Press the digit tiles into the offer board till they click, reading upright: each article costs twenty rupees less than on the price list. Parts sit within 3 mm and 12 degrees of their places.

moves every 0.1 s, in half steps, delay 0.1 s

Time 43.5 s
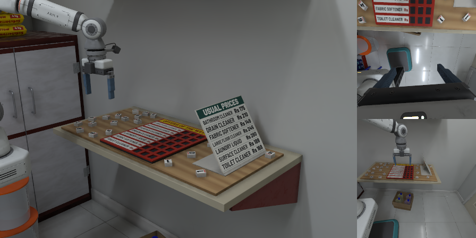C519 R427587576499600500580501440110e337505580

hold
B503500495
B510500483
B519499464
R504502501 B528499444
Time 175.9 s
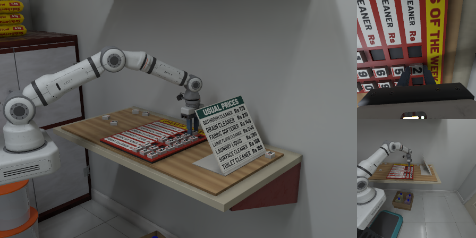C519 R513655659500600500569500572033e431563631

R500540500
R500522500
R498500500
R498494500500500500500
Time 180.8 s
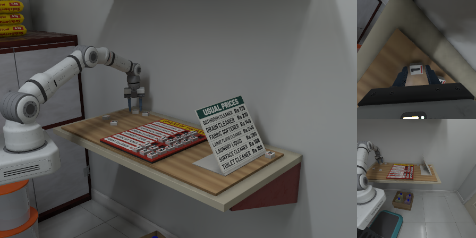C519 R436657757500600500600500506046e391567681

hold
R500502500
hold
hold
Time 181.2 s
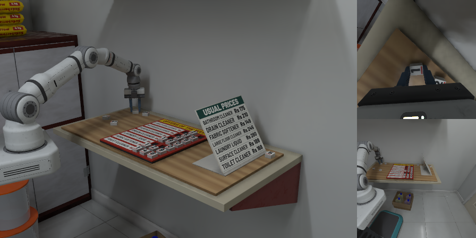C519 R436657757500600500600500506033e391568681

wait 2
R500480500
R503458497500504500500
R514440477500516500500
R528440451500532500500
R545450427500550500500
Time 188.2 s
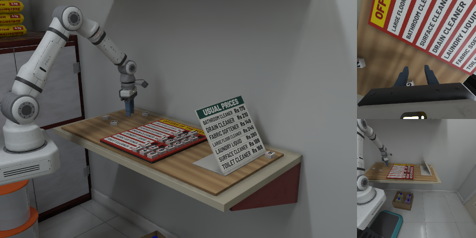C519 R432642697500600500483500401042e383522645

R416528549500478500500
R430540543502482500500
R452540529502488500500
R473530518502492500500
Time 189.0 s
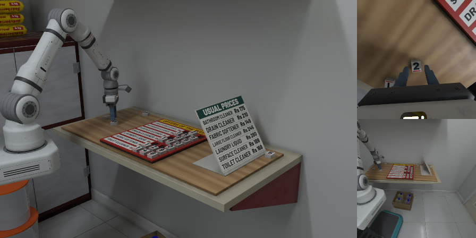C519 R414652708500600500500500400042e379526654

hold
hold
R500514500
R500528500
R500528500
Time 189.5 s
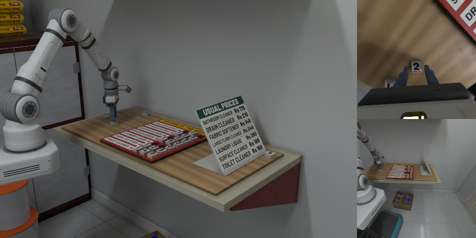C519 R414654708500600500499500400042e380527655

R500516500498500500476
R500506500
R500504500500500500500
hold
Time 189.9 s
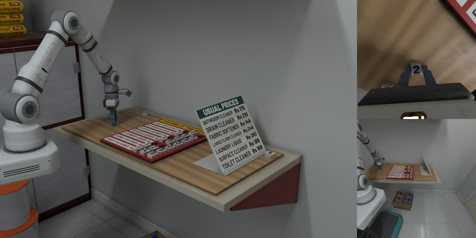C519 R414657708500600500499500400028e380528657

hold
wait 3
R500480500
R503458497
R515442479500494500500
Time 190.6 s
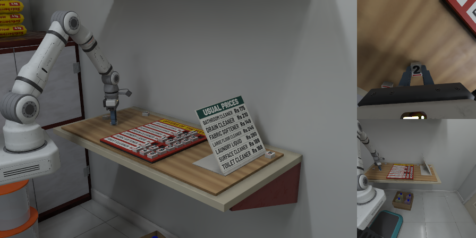C519 R414655708500600500499500400027e379526655

R531444458500488500500
R546454437500480500500
R558464424500476500500
R564476417498476500500
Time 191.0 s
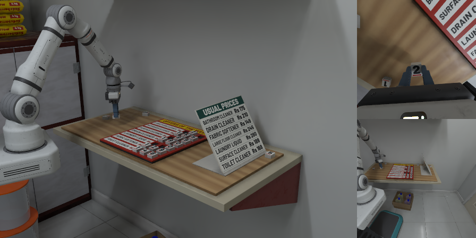C519 R421645699500600501510501400027e380520644

R564484415498476500500
R564490417498474500500
R562494416498474500500
R562496416498474500500
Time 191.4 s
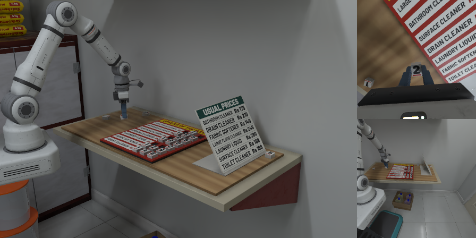C519 R434641681500600500528500404027e384518635

R564498417498474500500
R564498417500474500500
R564500417500474500500
R562502416499474498500
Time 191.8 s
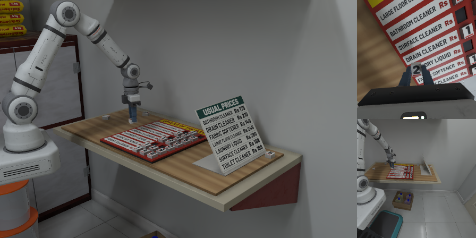C519 R446641664499600501545501411027e390518627

R562504416499476498500
R562506416498476500500
R564510417498474500500
R560520422498476500500
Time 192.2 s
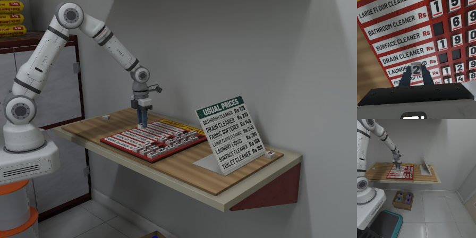C519 R459642646500600500560500420027e397520620

R553528428500478500500
R540530444500482500500
R528528462498488500500
R515524481499494498500
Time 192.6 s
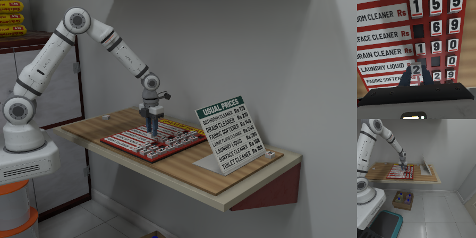C519 R469648633499600500571501430027e405525616

R505522495
R500516500
hold
R500504500
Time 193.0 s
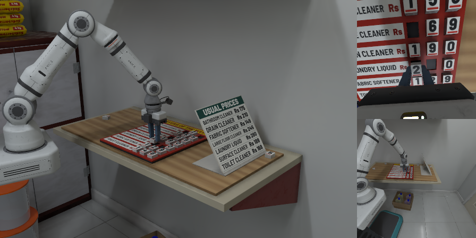C519 R470652632500600500572500431027e407526616

hold
R500500500
hold
hold
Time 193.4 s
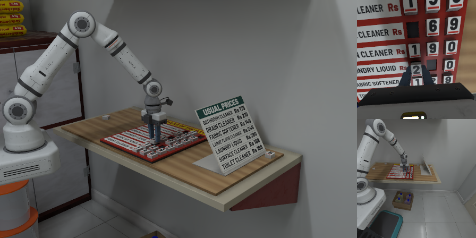C519 R470652632500600500572500431027e407526616

hold
R500506500
R500512502
R500522502
R498528500
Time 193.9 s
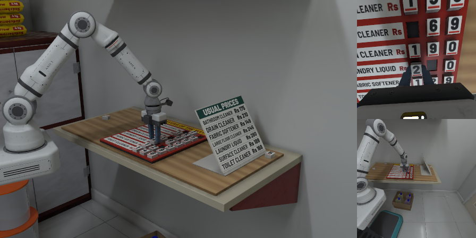C519 R470654632500600500572500431027e408528616

R498528500
R498530500
R498516500
R498500500
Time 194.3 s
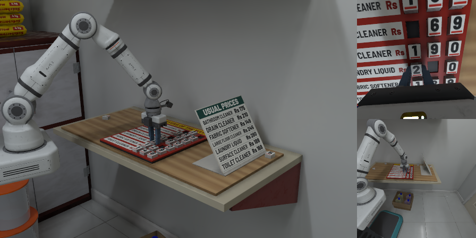C519 R470655632501600500572499431027e409528616

R498496500
hold
hold
R498498500500502502510
R498498500500502502506
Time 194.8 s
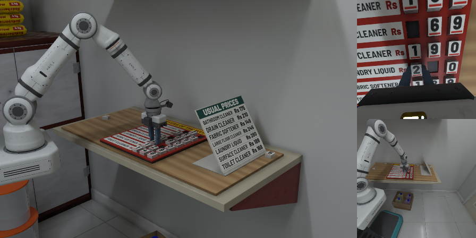C519 R470655632501600500572500431027e408528616

hold
R500498500500500500500
R500498500
R500492500
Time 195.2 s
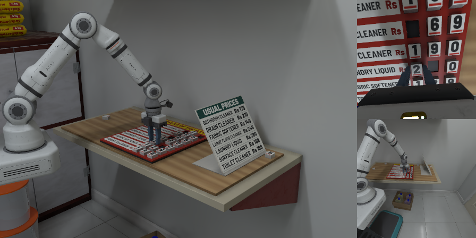C519 R470655632500600500572500431033e408528616

R500476500
R497460503500498500514
R483450520500496500500
R466452545500494500500
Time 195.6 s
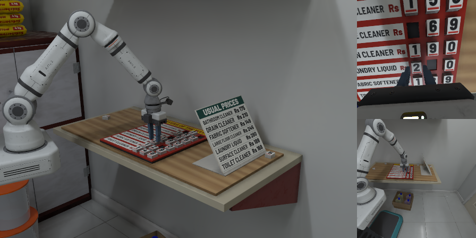C519 R470649632500600500573500431033e404524616

R450462570500492500500
R440474584500490500500
R434486591500488502500
R432492593500488502500
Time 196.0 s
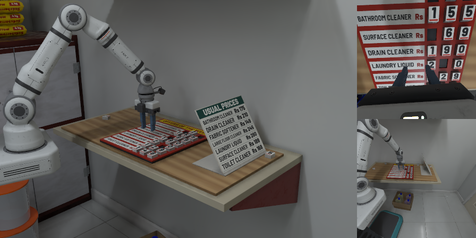C519 R459642647501600500577499436047e395519622

R432496593500488500500
R434498591502488500500
R434498591502488500500
R434498591502488500500
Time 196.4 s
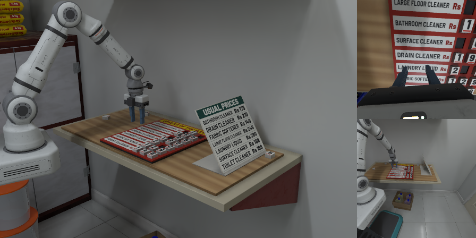C519 R446641666500600500582500443047e388518631

R433498591500488500500
R433500591500488502500
R434500593501488502500
R434500593502488500500
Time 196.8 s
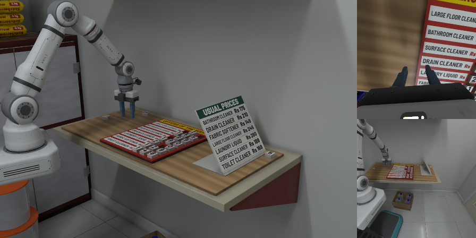C519 R432641685500600499587500450047e383519639

R434500591502488500500
R433502591500488500500
R434504591502488500500
R434506591502488500500
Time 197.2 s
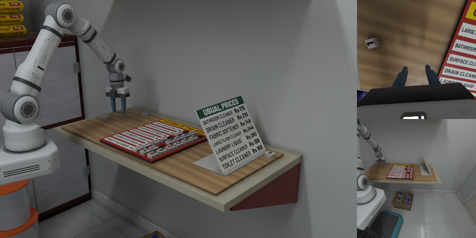C519 R419641704500600499591499458047e377522649

R434510591500488502500
R434516591500488502500
R441530582502490500500
R450540568502492500500
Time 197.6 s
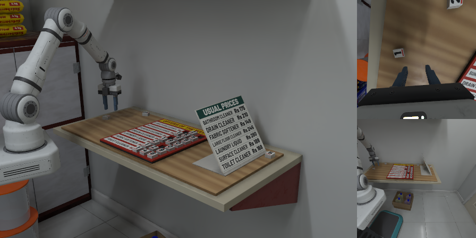C519 R406644723500600499594500465047e373528660

R466540545502494500500
R479532526500496500500
R491518510
R497510503
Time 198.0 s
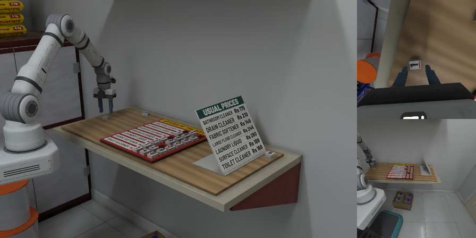C519 R399651732500600499595500469047e372533666

hold
hold
hold
R500514500
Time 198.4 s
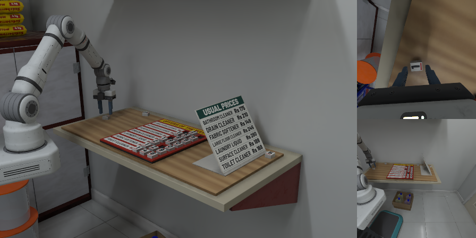C519 R399652732500600500595500469047e372533667

R501528502
R501528502
R500514502500500500477
R500506500
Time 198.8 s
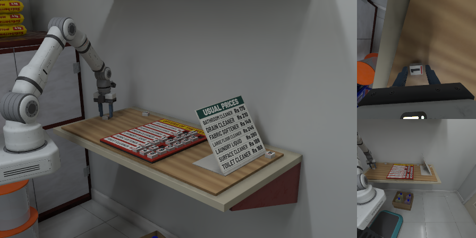C519 R399657732500600499595500469044e373536669

R500504500
hold
hold
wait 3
R500480500
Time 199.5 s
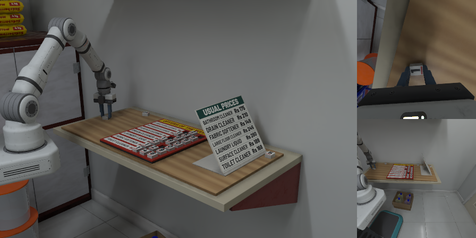C519 R399657732500600499595500469033e373536669

R503458497502502500500
R519442482502512500500
R538442462500526500500
R561452445500538500500
